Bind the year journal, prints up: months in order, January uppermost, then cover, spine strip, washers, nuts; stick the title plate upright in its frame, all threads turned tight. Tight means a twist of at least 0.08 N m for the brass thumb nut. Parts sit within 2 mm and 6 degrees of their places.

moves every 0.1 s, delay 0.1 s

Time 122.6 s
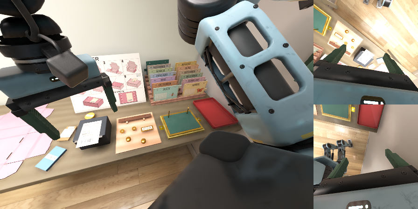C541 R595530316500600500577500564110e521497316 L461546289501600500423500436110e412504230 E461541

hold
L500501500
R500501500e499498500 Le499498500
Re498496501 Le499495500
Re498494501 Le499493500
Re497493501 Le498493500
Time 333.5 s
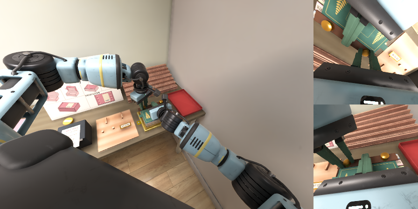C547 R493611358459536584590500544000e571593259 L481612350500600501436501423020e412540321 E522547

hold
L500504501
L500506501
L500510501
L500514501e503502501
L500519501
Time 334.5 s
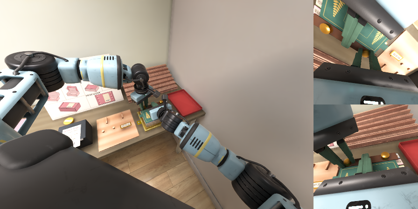C547 R493611358459536584590500544000e571593260 L481613351500600501430501429021e412540322 E522547

L499521502499530500500
L499521503499530500500
L499521504499529500500
L499521505499529499500
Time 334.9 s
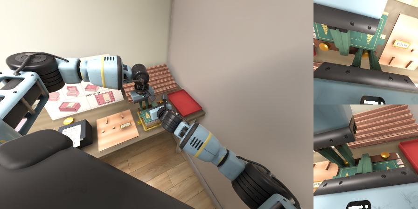C547 R493611358459536584590500544000e571593260 L481613350499600500407500462021e413541322 E522547

L499521506500528499500e500505500
L499521507500519499500
hold
hold
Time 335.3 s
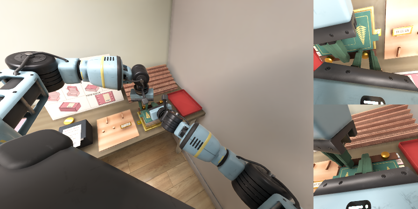C547 R493611358459536584590500544000e571593260 L481613350499600500400499496020e412540322 E522547

L501508508500502499510
L501498508500501499509
L500496507
L500496502500501499500
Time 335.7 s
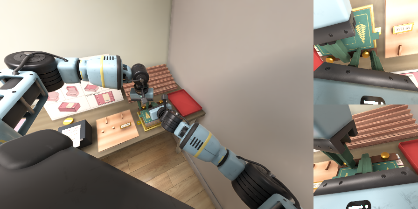C547 R493611358459536584590500544000e571592259 L480612350499600500400499497029e412539321 E522547

hold
hold
hold
hold
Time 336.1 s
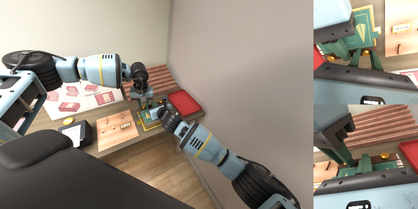C547 R493611358459536584590500544000e571593259 L481611350500600500400500498029e412539321 E522547

L500502503
L500504504
L500504505
hold
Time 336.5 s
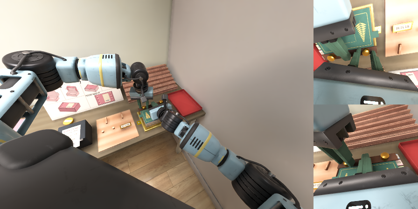C547 R493611358459536584590500544000e571593259 L480612350500600500400500498029e412540321 E522547

hold
hold
L500504502499477500500
L500504502499454500500e500499500
L500504502500445500500e500498500
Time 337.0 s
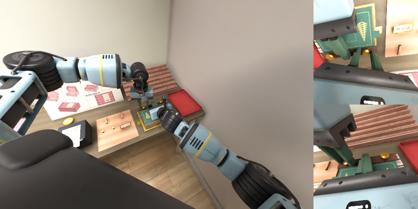C547 R493611358459536584590500544000e571593259 L480612350500600500401500485029e412540321 E522547

L501503502500448500500e500499500
L501503502500467499500
L500503503
L499502503499498500500
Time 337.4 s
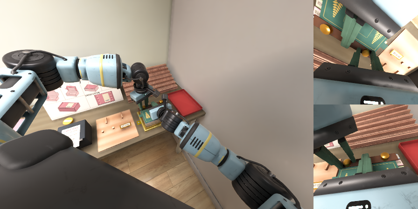C547 R493610358459536584590500544000e571593259 L481612350500600500433500425029e412539321 E522547

L500502503499500500471
hold
hold
L500502502500500500500
